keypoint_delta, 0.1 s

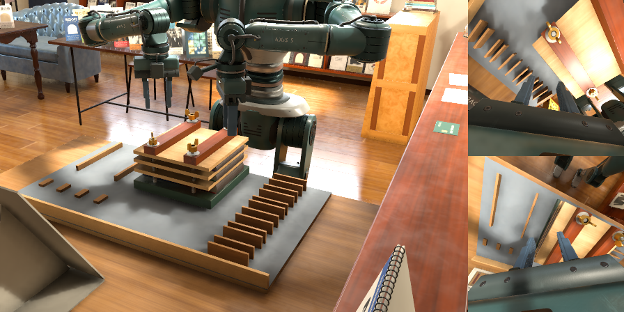R -191 402 1206, 0 100 -1, 98 0 19, 44. L -3 400 1041, 0 100 0, -19 0 98, 44. Base. Camera 603, 1 42 91, 100 -2 0

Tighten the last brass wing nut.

R527499510510500474486500527 L475501489473500488527500513 B500500500
